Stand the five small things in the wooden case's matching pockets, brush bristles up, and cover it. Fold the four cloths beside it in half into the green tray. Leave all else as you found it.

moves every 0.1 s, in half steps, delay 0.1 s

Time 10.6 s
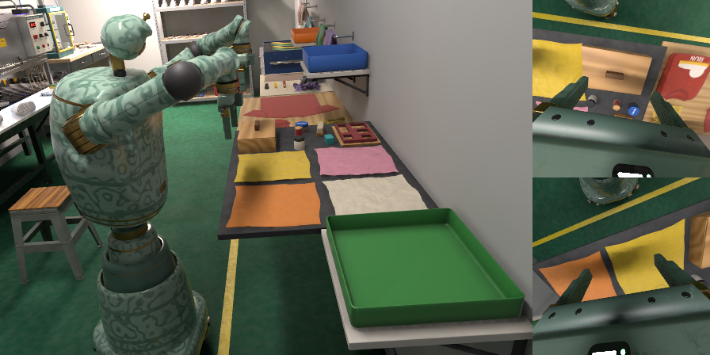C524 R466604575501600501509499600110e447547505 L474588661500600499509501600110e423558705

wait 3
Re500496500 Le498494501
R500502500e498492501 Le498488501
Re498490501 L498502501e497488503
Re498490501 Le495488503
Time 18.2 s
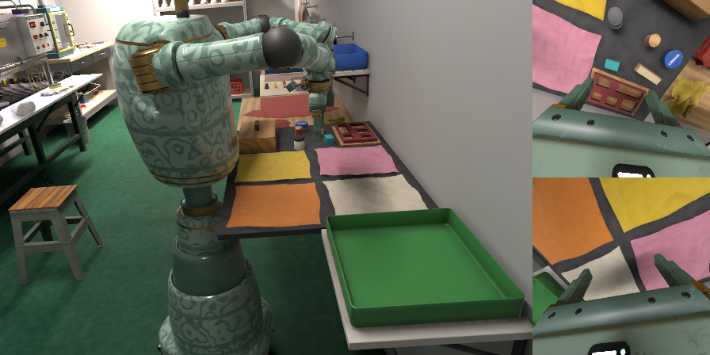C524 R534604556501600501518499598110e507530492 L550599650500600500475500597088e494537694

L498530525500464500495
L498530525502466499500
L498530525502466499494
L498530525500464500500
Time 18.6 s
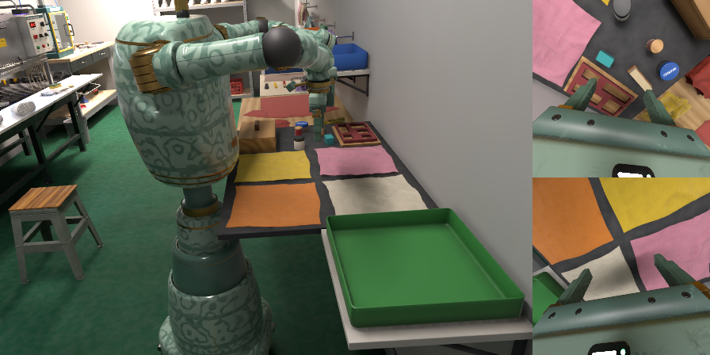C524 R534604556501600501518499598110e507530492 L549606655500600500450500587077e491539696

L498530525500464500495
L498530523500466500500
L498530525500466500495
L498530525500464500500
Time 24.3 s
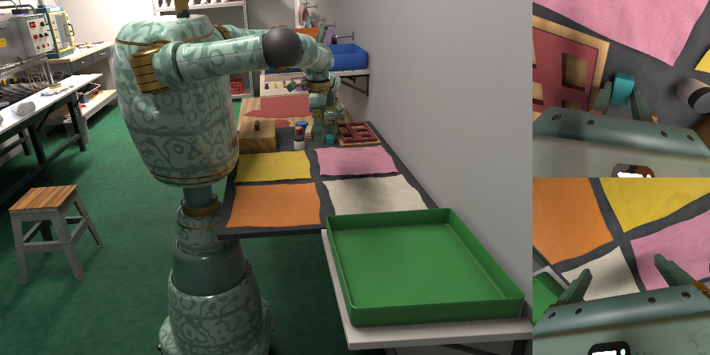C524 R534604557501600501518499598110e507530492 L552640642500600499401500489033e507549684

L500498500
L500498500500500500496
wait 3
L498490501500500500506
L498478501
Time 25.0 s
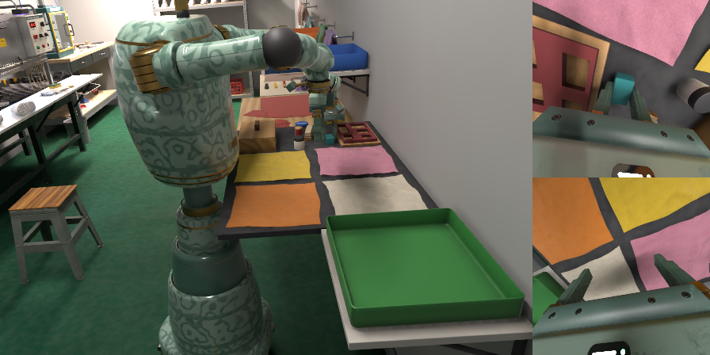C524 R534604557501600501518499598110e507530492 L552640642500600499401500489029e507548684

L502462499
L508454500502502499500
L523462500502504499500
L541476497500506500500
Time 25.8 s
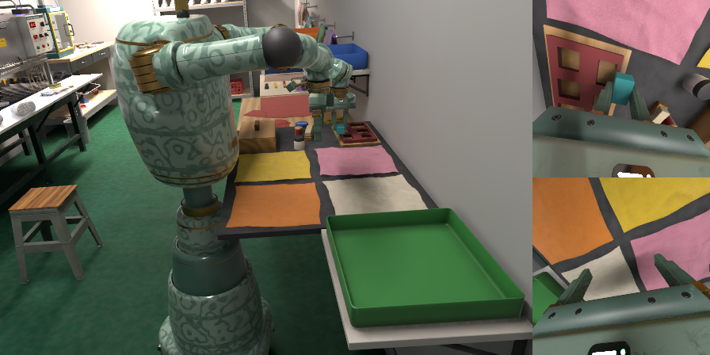C524 R534604556501600501518499598110e507530492 L566630641500600500400500496029e513546678

L525508500
L510506499
L502504499
hold
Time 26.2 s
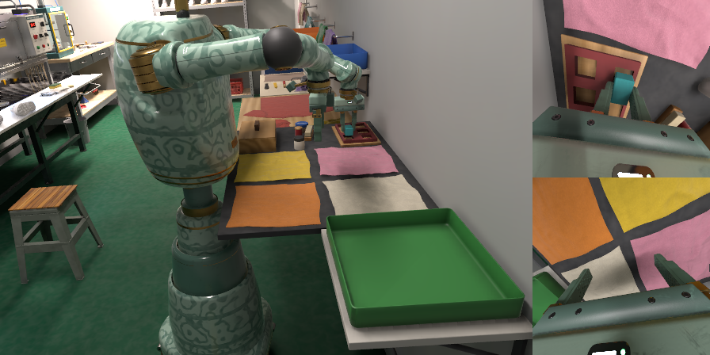C524 R534604557501600501518499598110e507530492 L571632641500600500400500498029e515548675

hold
L500498500
L500498500500502500500
L499502498e501494498
L497506497500502500500
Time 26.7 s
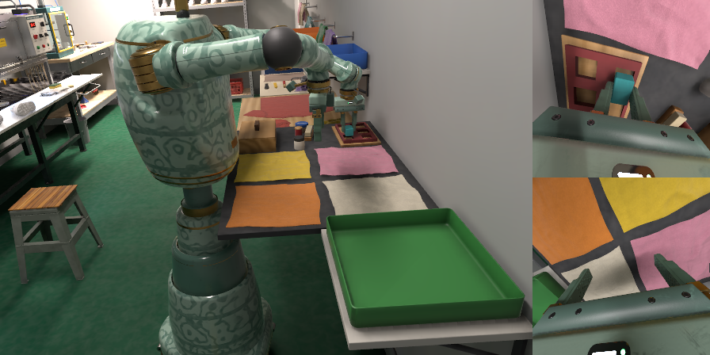C524 R534604557501600501518499598110e507530492 L571632641500600500400500499029e515547675

L497510497
L498512499500502500500
L499514498
L499514498
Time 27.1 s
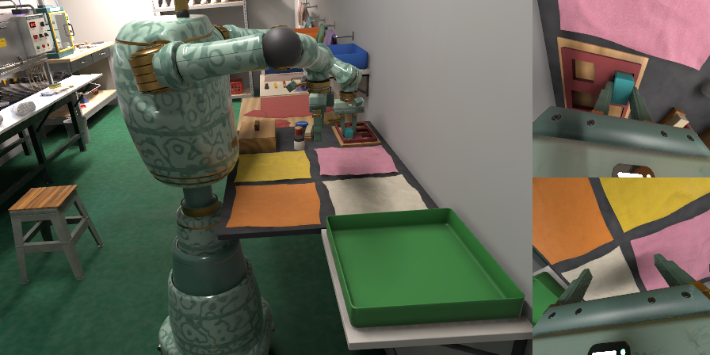C524 R534604556501600501518499598110e507530492 L571635641500600500400500500029e516549674

L498512501
L498508501
hold
hold
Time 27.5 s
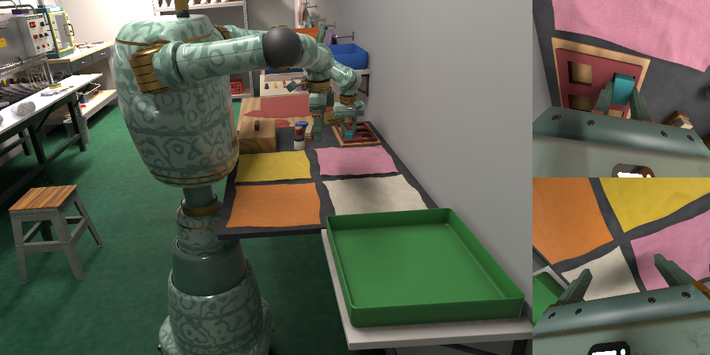C524 R534604557501600501518499598110e507530492 L571637640500600500400500500029e516550673

L500500500500500500515
hold
hold
hold
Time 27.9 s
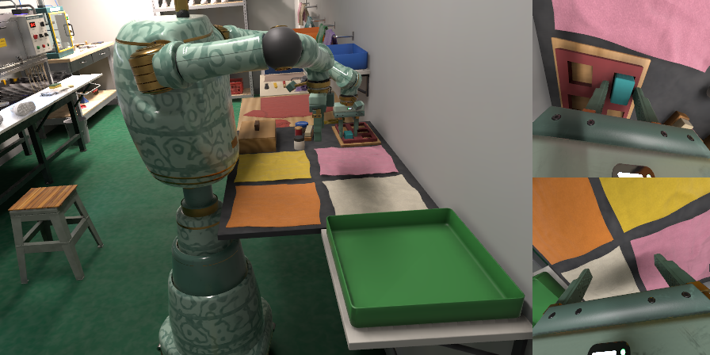C524 R534604557501600501518499598110e507530492 L571637641500600500400500500044e516550673

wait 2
L498490501
L498478501
L498462501
L496450501500504500500
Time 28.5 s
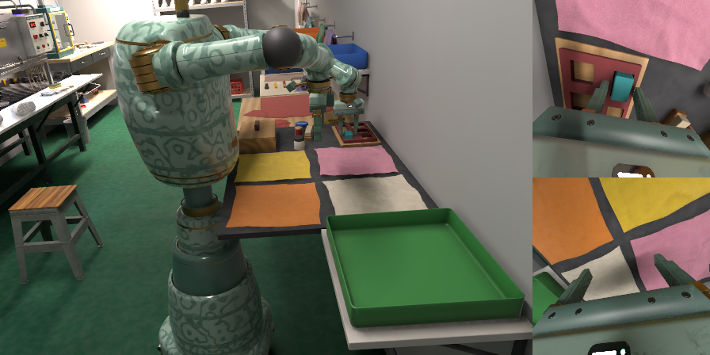C524 R534604556500600501518499598110e507530492 L570633641500600500400500500044e515547675

L487456506500512500500
L478470512501520502500
L471484514501528502500
L465494516500532500500
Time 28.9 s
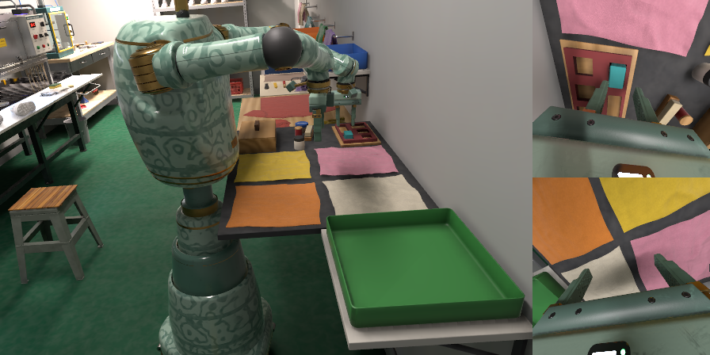C524 R534604556500600501518499598110e507530492 L566626643500600500401500515044e511544680

L463498518500534500500
L463498518500536500503
L463498518500536500500
L463498516501534502500
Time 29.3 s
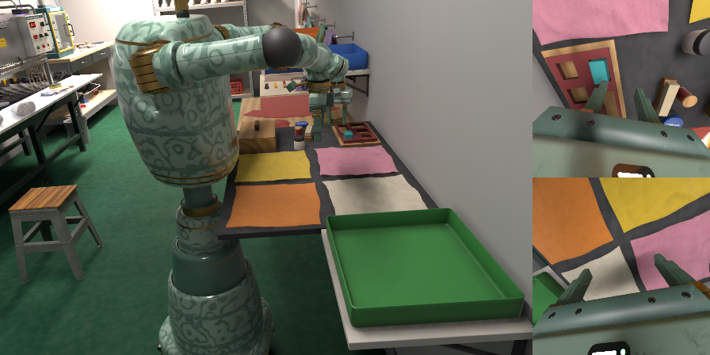C524 R534604556500600501518499598110e507530492 L558625646501600500409501541047e504544686

L463496518501534502500
L463496518500534500500
L463498516500534500500
L463498516501536502500
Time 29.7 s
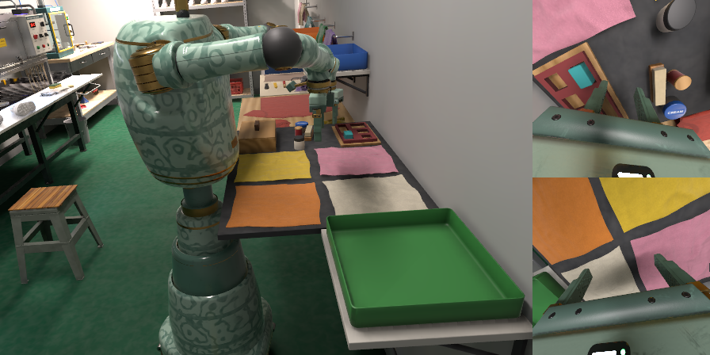C524 R534604557500600501518499598110e507530492 L550625650501600500423500564047e498544692

L463496518501536502500
L463496518500534500503
L463498518500534500500
L463498518500534500500
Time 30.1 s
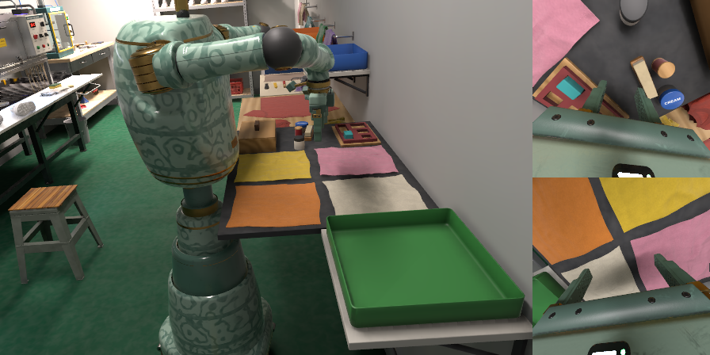C524 R534604557500600501518499598110e507530492 L542624654500600500443500582050e490544696

L463498516500534500500
L463496516501534502500
L463496518501534502500
L463498518500536500500
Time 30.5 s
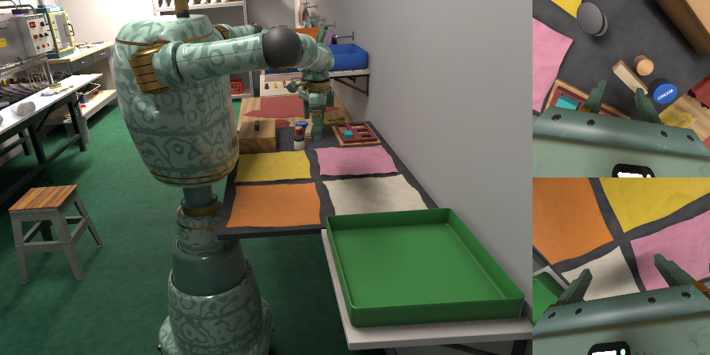C524 R534604556500600501518499598110e507530492 L534624658500600500467500594050e482543700

L463500518500536500500
L465502516500534500500
L470508510500532500500
L475514507501530502500
